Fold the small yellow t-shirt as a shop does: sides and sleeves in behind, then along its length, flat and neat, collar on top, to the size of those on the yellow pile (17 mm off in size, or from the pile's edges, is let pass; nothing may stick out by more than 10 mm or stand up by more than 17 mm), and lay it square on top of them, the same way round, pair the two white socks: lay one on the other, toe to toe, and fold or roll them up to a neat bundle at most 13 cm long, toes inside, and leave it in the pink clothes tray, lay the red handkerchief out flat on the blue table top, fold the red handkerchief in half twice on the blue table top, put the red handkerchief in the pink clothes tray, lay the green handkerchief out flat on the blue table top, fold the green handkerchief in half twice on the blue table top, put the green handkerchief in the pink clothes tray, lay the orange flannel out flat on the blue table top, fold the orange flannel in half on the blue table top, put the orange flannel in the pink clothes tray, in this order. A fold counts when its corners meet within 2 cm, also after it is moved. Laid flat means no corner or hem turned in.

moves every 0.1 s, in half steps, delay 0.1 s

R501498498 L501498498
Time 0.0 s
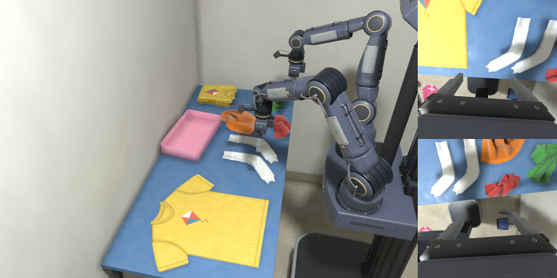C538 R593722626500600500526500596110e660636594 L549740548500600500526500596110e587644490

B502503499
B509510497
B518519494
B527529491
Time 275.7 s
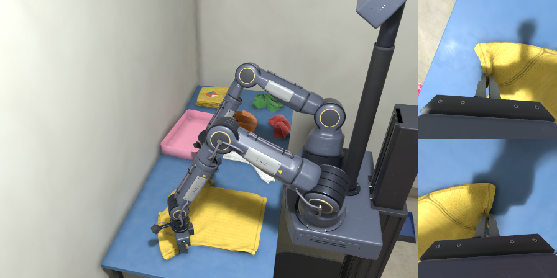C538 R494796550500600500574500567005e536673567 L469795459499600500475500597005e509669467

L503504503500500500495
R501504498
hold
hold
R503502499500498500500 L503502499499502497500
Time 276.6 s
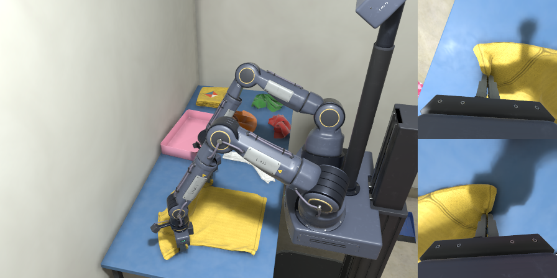C538 R494795550500600500572500569003e537672568 L469794459500600500477500597003e510668466

R503478503500490500500 L501478496500508500500
R503478503500490500500 L501478496500508500500
R503478503500492500500 L501478496500510500500
R503478505500492500500 L499478496500510500500
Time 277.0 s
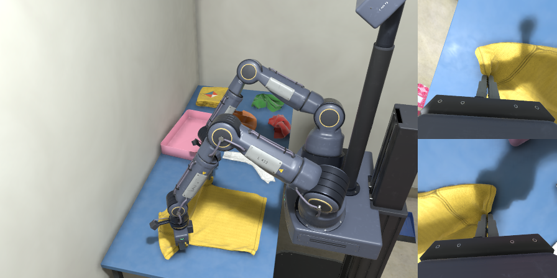C538 R494790550500600500567500574003e539668569 L469790458500600500485500599003e511665465

R503478505500492500500 L499480496500508500500
R503480503500492500500 L501480496500508500500
R501482503500492500500 L501482496500508500500
R502486501501492498500 L501486496
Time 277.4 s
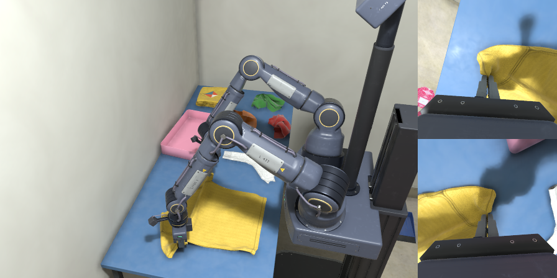C538 R494786551500600500563500578003e541666570 L469786457500600500490500599003e512661464

R504490501 L501490496498504499500
R502494501500498500500
hold
R502498501
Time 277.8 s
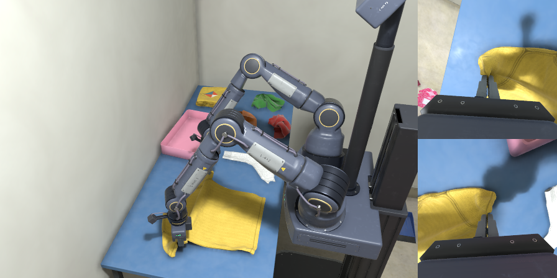C538 R495784551500600500561500579003e541665571 L469784457500600499492501600003e512661464

hold
hold
L502498501
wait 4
R500502500 L499500497
R499504502 L497502497
R496508505 L494506498502500501500
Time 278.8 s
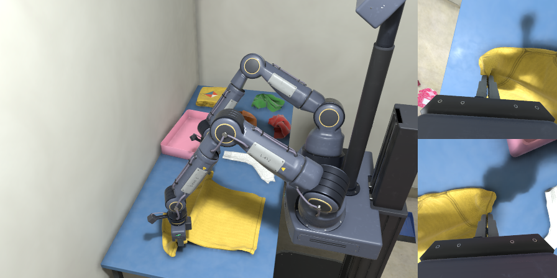C538 R494785552500600500561500579003e541666571 L468785457501600499492501600003e512661464

R496512507 L492508497
R494514506 L491510497502500501500
R494514506497500503500 L492512497504500501500
R494514504491502508500 L492514499512498502500
